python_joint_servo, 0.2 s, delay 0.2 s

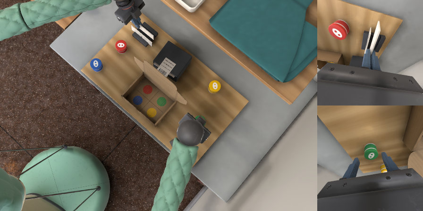R joints -7 33 3 115 26 -86 23, 614 -486 88, 35 -8 -94, 22 98 0, 66. L joints 47 12 -55 72 59 -82 -58, 855 -80 104, -4 -33 -94, 98 -19 3, 2. Torso joints 872. Base. Camera 392 -440 1314, 17 10 -98, 49 -87 0
right.servo_j([-0.129, 0.577, 0.059, 2.005, 0.456, -1.495, 0.400])
right.gripper.move(0.066)
left.servo_j([0.829, 0.210, -0.966, 1.249, 1.028, -1.430, -1.008])
left.gripper.move(0.002)
torso.move(0.872)
base.move(0.000, 0.000, 0.000)

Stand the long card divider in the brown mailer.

right.servo_j([-0.129, 0.578, 0.060, 1.999, 0.459, -1.491, 0.397])
left.servo_j([0.734, 0.358, -0.975, 1.608, 1.015, -1.496, -0.827])
left.gripper.move(0.000)
base.move(0.000, 0.000, -0.001)
